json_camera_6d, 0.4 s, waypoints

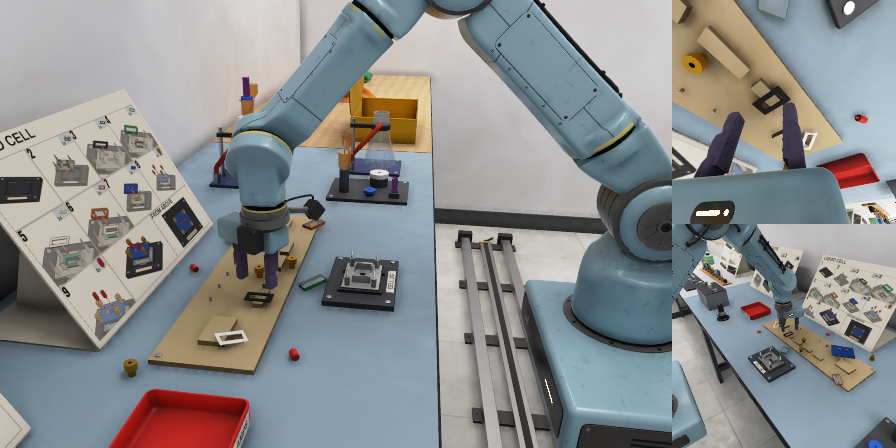R -99 80 832, 0 92 39, 83 22 -51, 45. Base. Camera 459, 1 -92 -40
{"arm": {"position": [-0.099, 0.080, 0.832], "rotation": [0.553, -0.329, 0.765, 0.833, 0.217, -0.509], "gripper": 0.045}, "base": [0.000, 0.000, 0.000]}

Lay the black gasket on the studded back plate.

{"arm": {"position": [-0.109, 0.078, 0.827], "rotation": [0.923, -0.152, 0.355, 0.386, 0.367, -0.846], "gripper": 0.032}, "base": [0.000, 0.000, 0.000]}
